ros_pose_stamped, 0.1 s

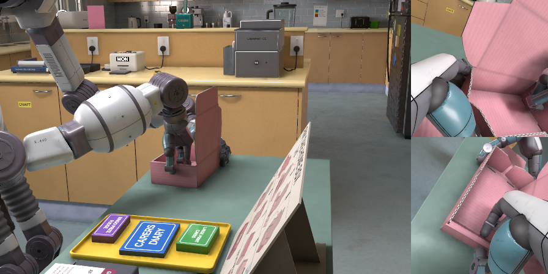R 562 -67 813, -1 -34 -94, 25 91 -33, 8, tips 24 40 133, 26 81 133, 8 55 82. L 595 127 805, -17 -82 -54, -98 20 -1, 119, tips 21 18 148, 30 -140 145, 7 -138 152. Base. Camera 820 -1329 1269, -13 96 -26, 99 13 -2
right_pose: {position: {x: 0.5618, y: -0.0674, z: 0.8134}, orientation: {x: 0.123, y: 0.978, z: -0.169, w: 0.018}}
right_gripper: {position: 0.0077}
right_thumb: {thumb_x: 0.0242, thumb_y: 0.0400, thumb_z: 0.1330}
right_index: {index_x: 0.0262, index_y: 0.0807, index_z: 0.1332}
right_middle: {middle_x: 0.0084, middle_y: 0.0555, middle_z: 0.0820}
left_pose: {position: {x: 0.5954, y: 0.1266, z: 0.8054}, orientation: {x: 0.552, y: -0.683, z: 0.305, w: 0.369}}
left_gripper: {position: 0.1190}
left_thumb: {thumb_x: 0.0207, thumb_y: 0.0179, thumb_z: 0.1481}
left_index: {index_x: 0.0304, index_y: -0.1404, index_z: 0.1448}
left_middle: {middle_x: 0.0074, middle_y: -0.1376, middle_z: 0.1517}
base: {forward: 0.0000, left: 0.0000, turn_left: 0.000}

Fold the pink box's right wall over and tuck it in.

right_pose: {position: {x: 0.5613, y: -0.0689, z: 0.8126}, orientation: {x: 0.122, y: 0.977, z: -0.172, w: 0.017}}
right_gripper: {position: 0.0000}
right_thumb: {thumb_x: 0.0262, thumb_y: 0.0540, thumb_z: 0.1260}
right_index: {index_x: 0.0282, index_y: 0.0662, index_z: 0.1276}
right_middle: {middle_x: 0.0084, middle_y: 0.0552, middle_z: 0.0812}
left_pose: {position: {x: 0.5968, y: 0.1287, z: 0.8050}, orientation: {x: 0.558, y: -0.679, z: 0.307, w: 0.366}}
left_thumb: {thumb_x: 0.0194, thumb_y: 0.0003, thumb_z: 0.1520}
left_index: {index_x: 0.0296, index_y: -0.1356, index_z: 0.1467}
left_middle: {middle_x: 0.0066, middle_y: -0.1265, middle_z: 0.1534}
base: {forward: 0.0000, left: -0.0001, turn_left: 0.000}
